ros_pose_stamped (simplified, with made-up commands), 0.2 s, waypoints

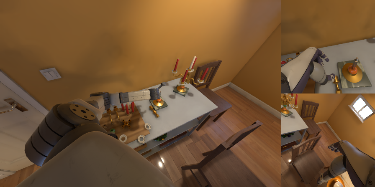R 487 -390 1321, 0 0 -100, 100 0 0, 96, tips 15 -12 123, 21 106 124, 4 106 125, -13 107 122, -28 104 102. L 598 375 960, 39 -7 -92, -17 -99 0, 29, tips 15 -16 124, 15 -77 125, 7 -44 74, -10 -40 66, -21 -39 59. Base. Head 42 47. Camera 108 54 1605, 51 46 -73, 67 -74 0
right_pose: {position: {x: 0.4868, y: -0.3903, z: 1.3209}, orientation: {x: -0.707, y: -0.707, z: 0.000, w: 0.000}}
right_gripper: {position: 0.0960}
right_thumb: {thumb_x: 0.0149, thumb_y: -0.0120, thumb_z: 0.1231}
right_index: {index_x: 0.0211, index_y: 0.1056, index_z: 0.1242}
right_middle: {middle_x: 0.0039, middle_y: 0.1063, middle_z: 0.1253}
right_ring: {ring_x: -0.0126, ring_y: 0.1067, ring_z: 0.1216}
right_little: {little_x: -0.0281, little_y: 0.1044, little_z: 0.1022}
left_pose: {position: {x: 0.5977, y: 0.3746, z: 0.9596}, orientation: {x: 0.976, y: -0.084, z: 0.200, w: 0.018}}
left_gripper: {position: 0.0293}
left_thumb: {thumb_x: 0.0147, thumb_y: -0.0160, thumb_z: 0.1240}
left_index: {index_x: 0.0148, index_y: -0.0768, index_z: 0.1252}
left_middle: {middle_x: 0.0065, middle_y: -0.0439, middle_z: 0.0737}
left_ring: {ring_x: -0.0097, ring_y: -0.0403, ring_z: 0.0657}
left_little: {little_x: -0.0214, little_y: -0.0391, little_z: 0.0595}
base: {forward: 0.0000, left: 0.0000, turn_left: 0.000}
head: {pan: 0.739, tilt: 0.816}

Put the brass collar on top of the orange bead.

right_pose: {position: {x: 0.4876, y: -0.3906, z: 1.3210}, orientation: {x: -0.707, y: -0.707, z: 0.000, w: 0.000}}
left_pose: {position: {x: 0.5411, y: 0.3840, z: 0.9799}, orientation: {x: 0.979, y: -0.021, z: 0.201, w: 0.005}}
left_gripper: {position: 0.0263}
left_thumb: {thumb_x: 0.0152, thumb_y: -0.0193, thumb_z: 0.1240}
left_index: {index_x: 0.0154, index_y: -0.0732, index_z: 0.1252}
left_middle: {middle_x: 0.0065, middle_y: -0.0439, middle_z: 0.0738}
left_ring: {ring_x: -0.0098, ring_y: -0.0402, ring_z: 0.0653}
left_little: {little_x: -0.0211, little_y: -0.0393, little_z: 0.0591}
